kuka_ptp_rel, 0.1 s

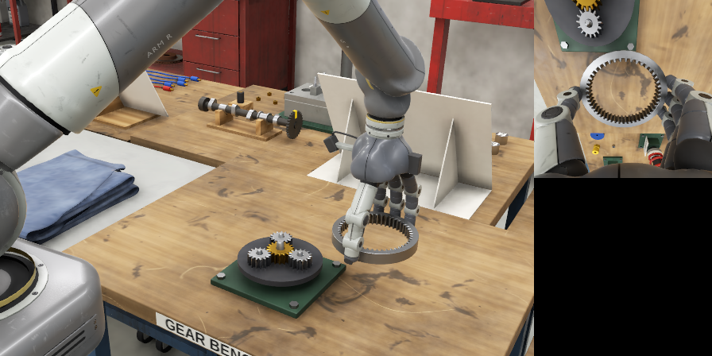R joints 35 47 18 84 -33 59 -19, 645 -241 971, 1 0 -100, 99 -13 1, 140, tips 0 -82 178, 30 76 179, 0 81 178, -30 76 179. Torso joints 846. Base. Camera -283 -513 1500, 81 42 -42, 46 -89 1

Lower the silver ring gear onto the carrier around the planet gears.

PTP_REL {A1 -1.19, A2 -1.78, A3 0.46, A4 3.43, A5 0.19, A6 -2.03, A7 3.53}
GRIP(124.9)
